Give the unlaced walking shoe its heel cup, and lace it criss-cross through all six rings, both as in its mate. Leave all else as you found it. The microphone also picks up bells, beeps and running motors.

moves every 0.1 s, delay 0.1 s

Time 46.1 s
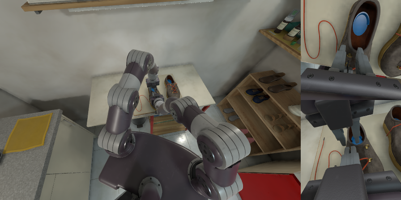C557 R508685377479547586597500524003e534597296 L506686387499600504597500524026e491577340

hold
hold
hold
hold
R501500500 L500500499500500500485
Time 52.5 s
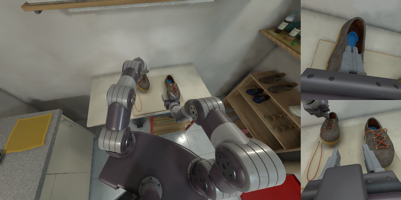C557 R532673366477537590597500524056e549586289 L482683437484577561597501524003e481595347

L502498498499500500518
L502498498498501499500
L502497497496501499500
L501495496494501498500
L503493493492501497500
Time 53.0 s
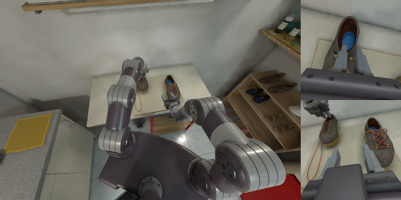C557 R531673366477537590597500524056e549586290 L482683437485579559597501523021e481594349

L505493490490501497500
L509494486489501497500
L512495482488501497500
L515497479489501497500
L517498477490500498500
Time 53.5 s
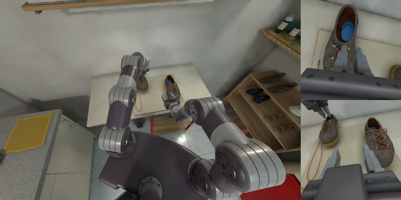C557 R531673366477537590597500524056e549586289 L486680431490589544598500522021e481589349

L517498476492500498500
L517498475495500499500
L516499475496500499500
L516500475
L516499475498500500500
